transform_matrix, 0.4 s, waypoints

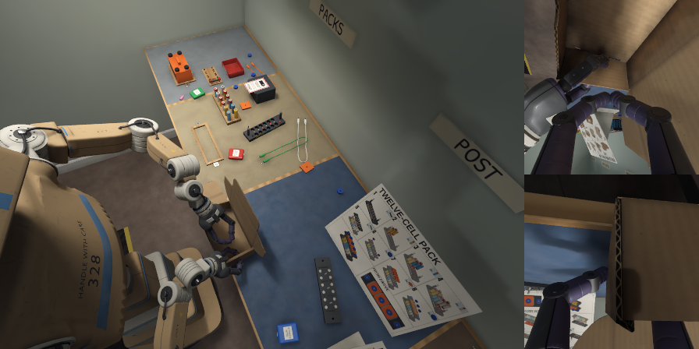R 427 -103 881, 67 7 -74, -10 100 0, 2, tips 0 -10 142, 0 9 142. L 420 -46 971, 28 -57 -77, 89 45 -1, 0, tips 0 6 145, 0 -8 146. Base. Camera 382 -320 1869, 24 44 -86, 90 -43 3
right matrix: -0.739 -0.096 0.667 0.427 -0.068 0.995 0.068 -0.103 -0.671 0.005 -0.742 0.881; gripper: 0.002; thumb: 0.000 -0.010 0.142; index: 0.000 0.009 0.142
left matrix: -0.352 0.892 0.283 0.420 0.683 0.452 -0.574 -0.046 -0.640 -0.009 -0.769 0.971; gripper: 0.000; thumb: 0.000 0.006 0.145; index: 0.000 -0.008 0.146
base: 0.000 0.000 0.000

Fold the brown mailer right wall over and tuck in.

right matrix: -0.742 -0.099 0.663 0.427 -0.074 0.995 0.065 -0.102 -0.666 -0.001 -0.746 0.876; gripper: 0.000; thumb: 0.000 0.020 0.122; index: 0.000 -0.015 0.131
left matrix: -0.366 0.878 0.307 0.440 0.672 0.478 -0.566 -0.097 -0.644 0.000 -0.765 0.951; thumb: 0.000 0.003 0.145; index: 0.000 -0.005 0.145
